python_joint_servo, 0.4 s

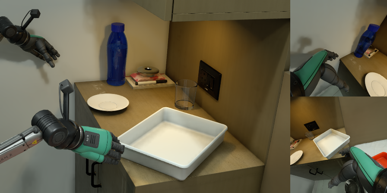R joints -14 50 18 128 69 -51 53, 457 -244 890, 14 76 -63, 95 -29 -13, 96, tips 15 -12 123, 21 106 124, 4 106 125, -13 107 122, -28 104 102. L joints 2 8 14 143 -7 -89 77, 455 342 917, 62 -22 -75, -29 -96 4, 96, tips 15 12 123, 21 -106 124, 4 -106 125, -13 -107 122, -28 -104 102. Torso joints 213. Camera 203 -1184 1443, 34 85 -39, 93 -35 6
right.servo_j([-0.237, 0.876, 0.317, 2.230, 1.204, -0.897, 0.929])
right.gripper.move(0.096)
right.move_thumb(0.015, -0.012, 0.123)
right.move_index(0.021, 0.106, 0.124)
right.move_middle(0.004, 0.106, 0.125)
right.move_ring(-0.013, 0.107, 0.122)
right.move_little(-0.028, 0.104, 0.102)
left.servo_j([0.027, 0.148, 0.243, 2.494, -0.129, -1.547, 1.336])
left.gripper.move(0.096)
left.move_thumb(0.015, 0.012, 0.123)
left.move_index(0.021, -0.106, 0.124)
left.move_middle(0.004, -0.106, 0.125)
left.move_ring(-0.013, -0.107, 0.122)
left.move_little(-0.028, -0.104, 0.102)
torso.move(0.213)

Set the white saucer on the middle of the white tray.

right.servo_j([-0.224, 0.835, 0.369, 2.272, 1.205, -0.955, 0.927])
left.servo_j([0.051, 0.155, 0.247, 2.512, -0.124, -1.581, 1.328])
torso.move(0.194)
